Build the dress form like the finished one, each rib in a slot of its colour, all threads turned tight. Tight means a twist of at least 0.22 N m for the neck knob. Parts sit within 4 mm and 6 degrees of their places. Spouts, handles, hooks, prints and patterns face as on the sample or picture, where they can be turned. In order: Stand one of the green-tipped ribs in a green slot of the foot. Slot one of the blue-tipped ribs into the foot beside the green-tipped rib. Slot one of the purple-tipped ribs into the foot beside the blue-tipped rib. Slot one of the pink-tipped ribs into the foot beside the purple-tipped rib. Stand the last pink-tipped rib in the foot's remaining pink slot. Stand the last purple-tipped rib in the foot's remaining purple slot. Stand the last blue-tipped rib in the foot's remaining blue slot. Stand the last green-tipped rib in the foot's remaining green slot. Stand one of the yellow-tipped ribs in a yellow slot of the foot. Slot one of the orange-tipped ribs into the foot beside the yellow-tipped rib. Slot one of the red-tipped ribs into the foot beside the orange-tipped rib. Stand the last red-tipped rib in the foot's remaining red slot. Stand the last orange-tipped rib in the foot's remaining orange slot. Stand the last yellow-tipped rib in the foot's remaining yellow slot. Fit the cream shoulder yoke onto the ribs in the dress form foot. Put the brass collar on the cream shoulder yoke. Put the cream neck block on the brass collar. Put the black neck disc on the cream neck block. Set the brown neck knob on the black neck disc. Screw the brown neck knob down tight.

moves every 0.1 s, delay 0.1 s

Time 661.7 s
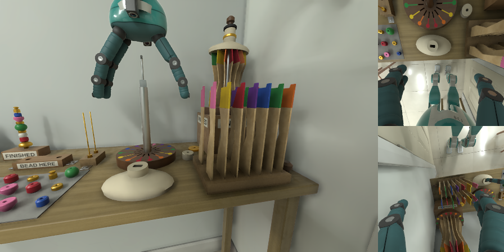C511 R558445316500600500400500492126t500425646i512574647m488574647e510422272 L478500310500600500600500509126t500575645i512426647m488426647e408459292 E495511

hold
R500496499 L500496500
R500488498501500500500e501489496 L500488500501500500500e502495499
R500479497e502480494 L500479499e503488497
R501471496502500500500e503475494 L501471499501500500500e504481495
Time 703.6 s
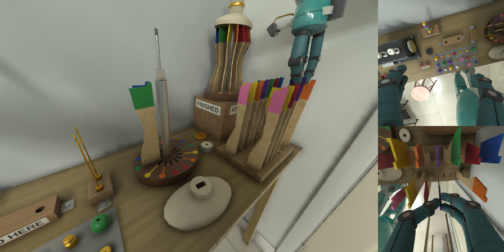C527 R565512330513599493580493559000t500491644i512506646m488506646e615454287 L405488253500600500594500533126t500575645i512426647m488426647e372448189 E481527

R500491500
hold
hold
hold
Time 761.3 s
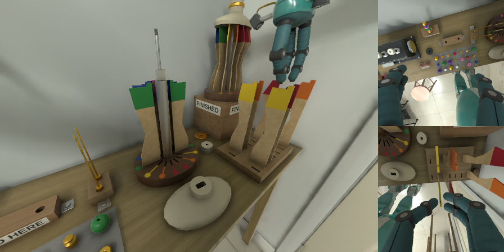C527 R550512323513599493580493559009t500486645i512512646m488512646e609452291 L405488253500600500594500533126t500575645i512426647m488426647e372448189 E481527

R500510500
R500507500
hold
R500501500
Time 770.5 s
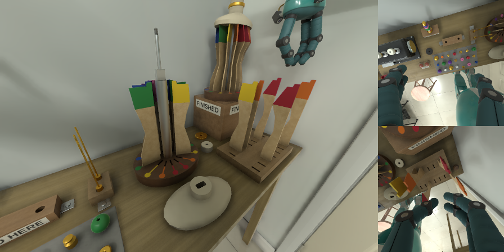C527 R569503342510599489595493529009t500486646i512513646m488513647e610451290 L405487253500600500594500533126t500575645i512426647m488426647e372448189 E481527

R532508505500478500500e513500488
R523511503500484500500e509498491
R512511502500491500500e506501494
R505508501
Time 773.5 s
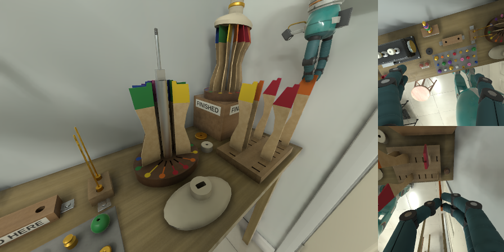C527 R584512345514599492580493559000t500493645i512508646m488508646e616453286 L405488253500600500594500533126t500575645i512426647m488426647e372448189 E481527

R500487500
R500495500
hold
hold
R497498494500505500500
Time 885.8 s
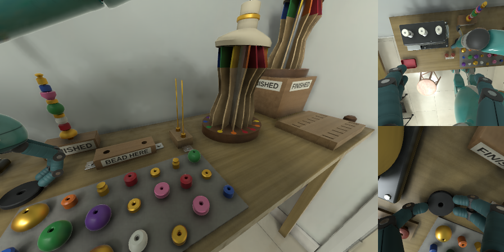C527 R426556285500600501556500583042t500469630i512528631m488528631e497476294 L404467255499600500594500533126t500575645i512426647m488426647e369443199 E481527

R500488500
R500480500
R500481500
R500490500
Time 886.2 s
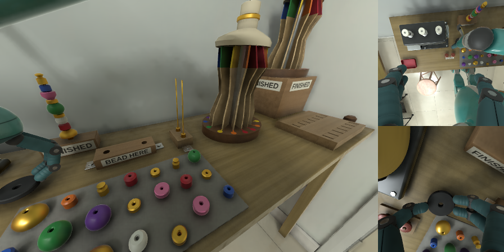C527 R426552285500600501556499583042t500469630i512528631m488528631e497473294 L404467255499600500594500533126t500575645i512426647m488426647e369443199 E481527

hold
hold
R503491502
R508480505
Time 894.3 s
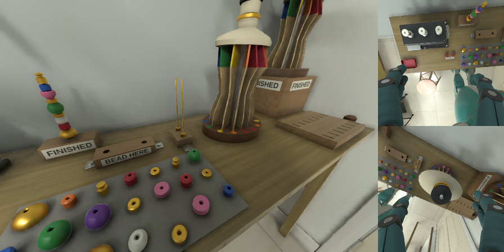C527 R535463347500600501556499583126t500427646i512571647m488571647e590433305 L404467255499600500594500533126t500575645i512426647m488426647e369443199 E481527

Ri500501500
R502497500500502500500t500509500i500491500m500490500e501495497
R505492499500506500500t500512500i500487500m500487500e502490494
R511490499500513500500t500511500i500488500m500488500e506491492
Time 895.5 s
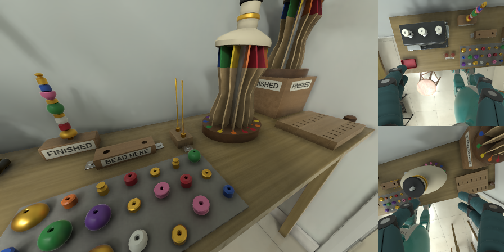C527 R553463346501600500598499521073t500450646i512539647m488539647e601432298 L404467255499600500594500533126t500575645i512426647m488426647e369443199 E481527

R521510500499528500500t500509500i500490500m500490500
R521511501499528500500t500509500i500495500m500495500
R521511501499528500500t500511500i500496500m500496500
R521512501499528500500t500512500i500498500
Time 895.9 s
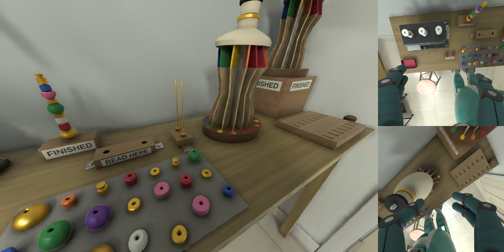C527 R562468347500600499598500479052t500460646i512529647m488529647e607435294 L404467255499600500594500533126t500575645i512426647m488426647e369443199 E481527

R520512501499527500500t500502500i500497500m500497500e511503490
R520513501499528501500t500506498i500493498m500493498
R520512501499527501500t500503500i500499500m500499500
R521513502499528501500t500509498i500496499m500496499
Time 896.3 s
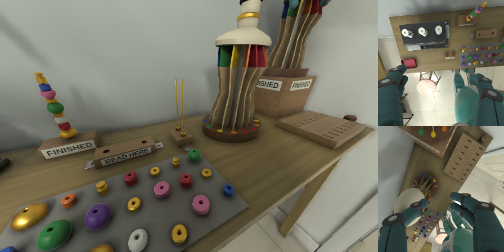C527 R571473347498600498581501441039t500469645i512524646m488524646e612437290 L404467255499600500594500533126t500575645i512426647m488426647e369443200 E481527

R520514502499528501500t500502501i500503501m500503501
R520514502499527501500
R520514501499527501500t500498501
R520513501500528501500i500502500m500502500
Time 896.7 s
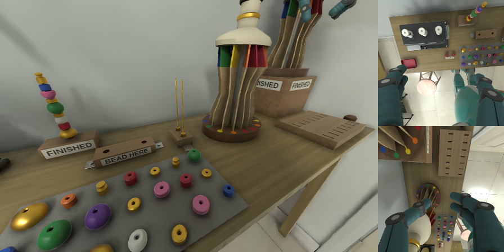C527 R579479348495600498550500414037t500472645i512526647m488526647e617440287 L404467255499600500594500533126t500575645i512426647m488426647e369443200 E481527

R520514502500528501500
R519514502500527501500
R520515502500528501500
R520515502500528502500
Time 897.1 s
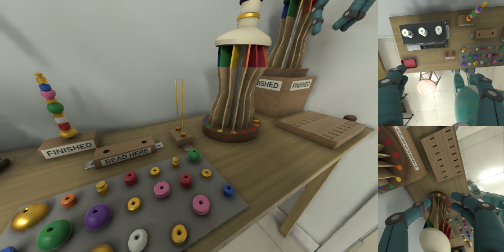C527 R588485349492600500511501401039t500472646i512527647m488527646e621443282 L404467255499600500594500533126t500575645i512426647m488426647e369443200 E481527

R520515501500528502500
R515511501500521501500
R507505501500510500500
hold
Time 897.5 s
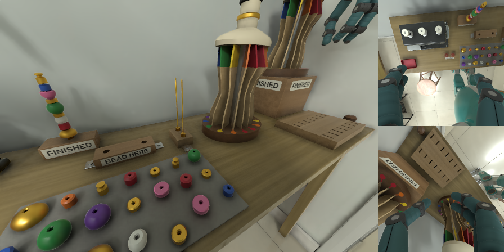C527 R595490350491600503476501403039t500472646i512527647m488527646e624445278 L404467255499600500594500533126t500575645i512426647m488426647e369443200 E481527

hold
hold
R508506500500512501500
R516513501500523501500
R520516501501528501500
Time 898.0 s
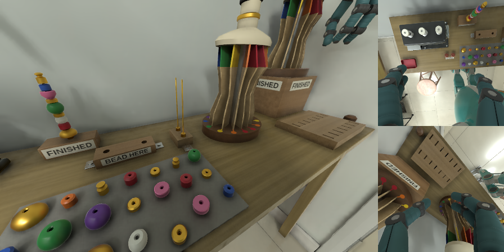C527 R595491350491599504474501404039t500472646i512527647m488527646e625445277 L404467255499600500594500533126t500575645i512426647m488426647e369443200 E481527

R520515502501528501500
R519515502501527501500
R519515502501528501500
R519516502501528501500
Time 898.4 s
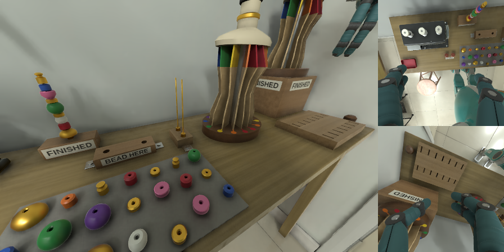C527 R605498351491599509433501426039t500472646i512527647m488527646e628447273 L404467255499600500594500533126t500575645i512426647m488426647e369443200 E481527

R520516502501528501500
R520516502501528500500
R519516501502527500500
R519516501502527500500
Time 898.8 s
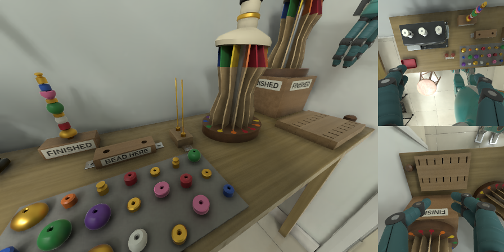C527 R613505352495599513408500460039t500472646i512527647m488527646e629447270 L404467255499600500594500533126t500575645i512426647m488426647e369443200 E481527

R519515502501528500500
R519516503501528500500
R518516503501528500500
R518516502501528500500
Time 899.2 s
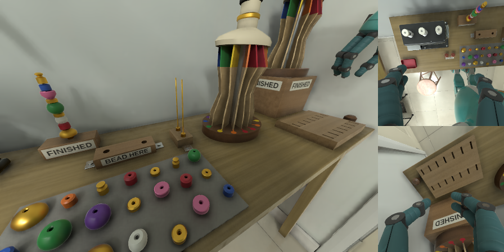C527 R622512353501599516400501500039t500472646i512527647m488527646e630448269 L404467255499600500594500533126t500575645i512426647m488426647e369443200 E481527

R519517502501528500500
R519517502501528499500
R519516503501527499500
R519517503501528500500
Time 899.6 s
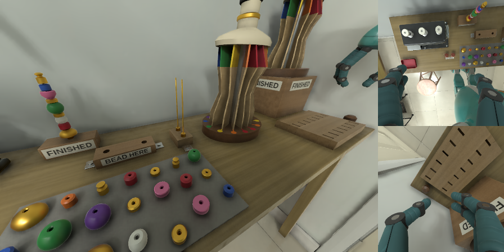C527 R629518354507598516407500537039t500472646i512527647m488527646e629448271 L404467255499600500594500533126t500575645i512426647m488426647e369443200 E481527

R519518502501528500500
R518518503501528499500
R518518503500527499500
R518519503500526500500e491504518
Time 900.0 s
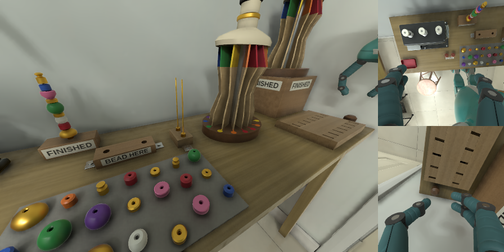C527 R637526355513598513430500571039t500472646i512527647m488527646e627449276 L404467255499600500594500533126t500575645i512426647m488426647e369443200 E481527

R517520502500525500500e491504518
R513517503501519500500e492504515
R509517500500512499500e494505512
R504509501
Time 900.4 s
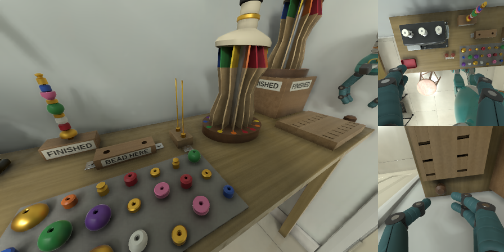C527 R645536356517598507464500593039t500472646i512527647m488527646e623452283 L404467255499600500594500533126t500575645i512426647m488426647e369443199 E481527

R500503500500501500500
hold
R500500500
R501501501
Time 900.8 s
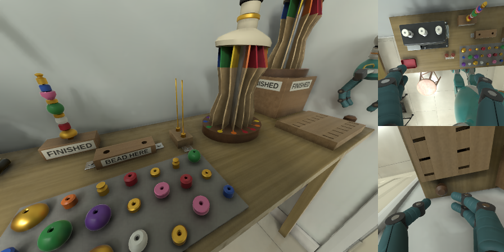C527 R646538356518598506468500595039t500472646i512527647m488527646e623452285 L404467255499600500594500533126t500575645i512426647m488426647e369443199 E481527

R500508501
R500515502
R500519501
R500518500
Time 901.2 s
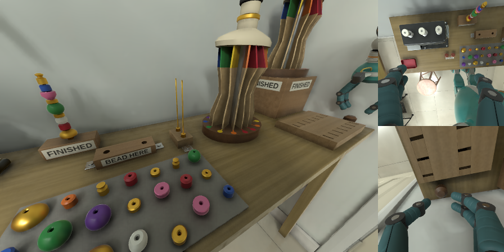C527 R646541357518598506468500595039t500472646i512527647m488527646e622454286 L404467255499600500594500533126t500575645i512426647m488426647e369443199 E481527

R500515500
R500512500
R500508500
R500505500
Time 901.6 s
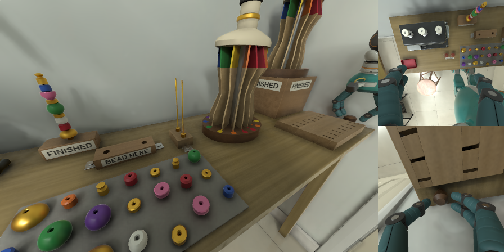C527 R646548357518598506468500595039t500472646i512527647m488527646e620456289 L404467255499600500594500533126t500575645i512426647m488426647e369443199 E481527

hold
hold
hold
Rt500505500i500495500m500495500
hold
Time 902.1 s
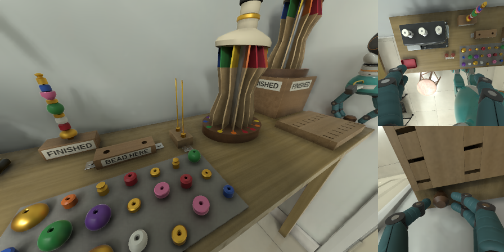C527 R646549357518598506468500595038t500472646i512527647m488527646e620456289 L404467255499600500594500533126t500575645i512426647m488426647e369443199 E481527

Rt500505500i500495500
Rt500505500i500495500m500495500
Rt500505500i500495500m500495500
Rt500505500i500495500m500495500
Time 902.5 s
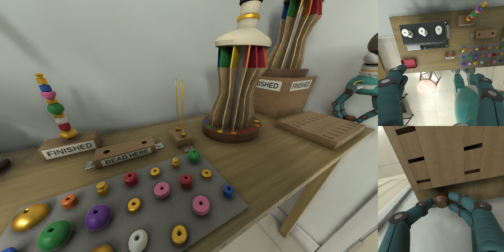C527 R646549357518598506468500595027t500478646i512522647m488521646e620456289 L404467255499600500594500533126t500575645i512426647m488426647e369443199 E481527

Rt500501500i500499500m500499500
Rt500513495i500491497m500492497
Rt500525488i500481492m500483493
Rt500533482i500474488m500476489
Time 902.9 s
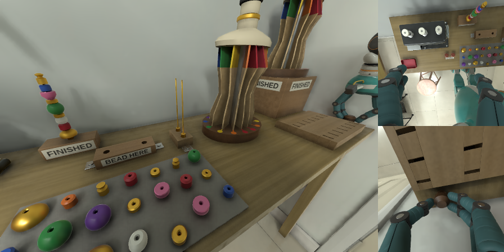C527 R646549357518598506468500595023t500480646i512520647m488520646e620456289 L404467255499600500594500533126t500575645i512426647m488426647e369443199 E481527

R500498500t500531484
R500494500i500474489m500476490
R500488500
R500481500
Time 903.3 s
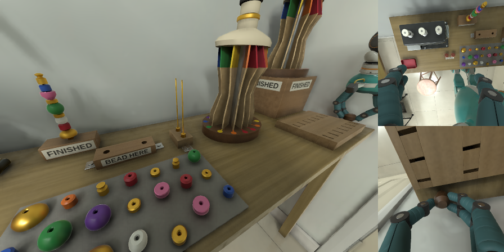C527 R646548357518598506468500595021t500481645i512520646m488519646e620456289 L404467255499600500594500533126t500575645i512426647m488426647e369443199 E481527

R500482500
R500490500
hold
hold
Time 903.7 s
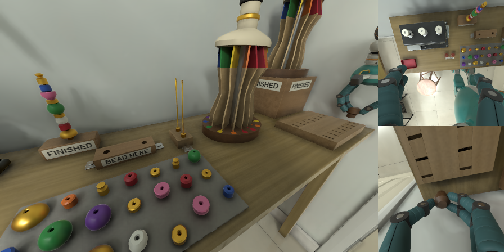C527 R646542357518598506468500595021t500481645i512520646m488519646e622454287 L404467255499600500594500533126t500575645i512426647m488426647e369443199 E481527

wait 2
R497491499500499500500
R492481499500497500500
R481472498500494500500
R470467498500490500500
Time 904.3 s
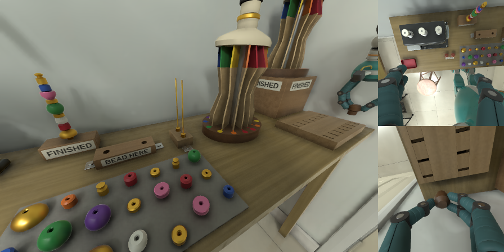C527 R645538357518598507466500594021t500481645i512520646m488519646e623452284 L404467255499600500594500533126t500575645i512426647m488426647e369443199 E481527

R464464497500487500500
R461464496500486501500
R459464496500485501500
R459465497499485501500
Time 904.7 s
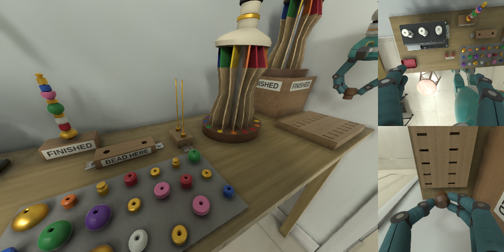C527 R632525356517598510452499588021t500481645i512520646m488519646e627449276 L404467255499600500594500533126t500575645i512426647m488426647e369443199 E481527

R459465497499485501500
R459466497499485501500
R458466497500485501500
R457466497500485501500
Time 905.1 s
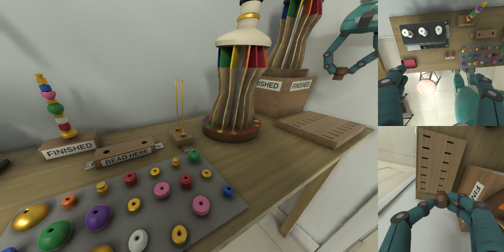C527 R612507354513598513432499573021t500481645i512520646m488519646e627447274 L404467255499600500594500533126t500575645i512426647m488426647e369443199 E481527

R458466497499485501500
R457467497499484501500
R457467497499484501500
R457467497499485501500e487489514
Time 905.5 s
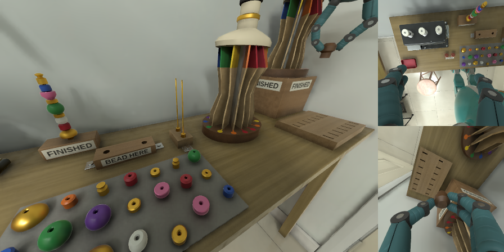C527 R594492352509598516417499555021t500481645i512520646m488519646e625445278 L404467255499600500594501533126t500575645i512426647m488426647e369443199 E481527

R457467497500485501500
R456467497500484501500
R456469497499484501500
R455469498499484501500
